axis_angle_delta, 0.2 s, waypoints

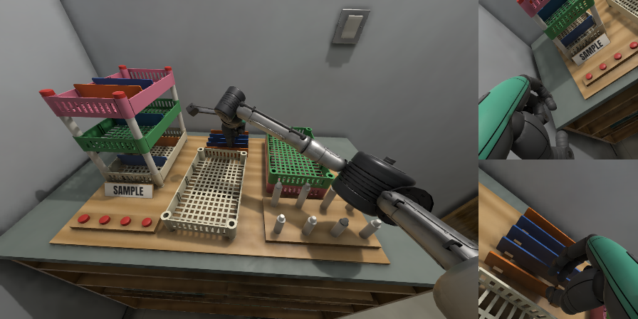R 644 -30 961, 6 -1 -100, 99 -15 7, 13, tips 15 33 124, 24 61 126, 6 61 126, -10 40 66, -21 39 60. L 227 446 1111, 0 0 -100, -99 15 0, 19, tips 17 -23 107, 17 -71 107, 7 -44 74, -10 -40 66, -21 -39 60. Base. Camera 149 -9 1294, 76 -9 -65, -10 -99 1

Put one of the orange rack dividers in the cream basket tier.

right position: 0.0 0.0 0.0; rotation: 0.01 -0.73 0.68 0.3; thumb: 0.0 0.0 0.0; index: 0.0 0.0 0.0; middle: 0.0 0.0 0.0; ring: 0.0 0.0 0.1; little: 0.1 0.0 0.0
left position: 0.0 0.0 0.0; rotation: 0.39 0.11 0.91 0.1; gripper: 1.9; thumb: 0.0 0.0 0.0; index: 0.0 0.0 0.0; middle: 0.0 0.0 0.1; ring: 0.0 0.0 0.0; little: 0.0 0.0 0.0
base: 0.0 0.0 0.0
